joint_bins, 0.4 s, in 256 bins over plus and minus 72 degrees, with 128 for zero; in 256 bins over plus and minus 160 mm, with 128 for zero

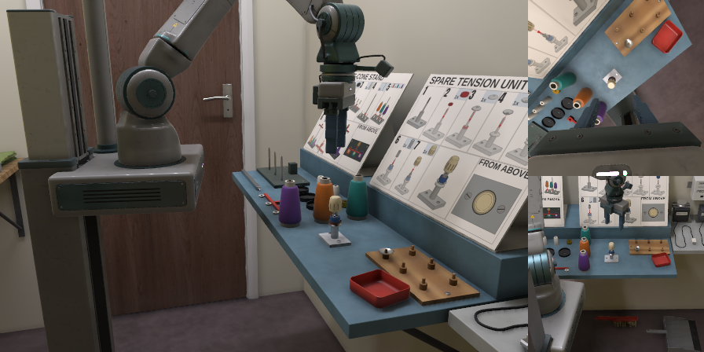R joints -24 37 -66 114 41 57 145, 457 -196 211, -1 0 -100, -45 -89 0, 60. Torso joints 557. Base. Camera 255 -1034 365, 7 97 -25, 100 -7 -1

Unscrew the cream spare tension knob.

128 134 132 132 137 122 130 140 128 128 128 128
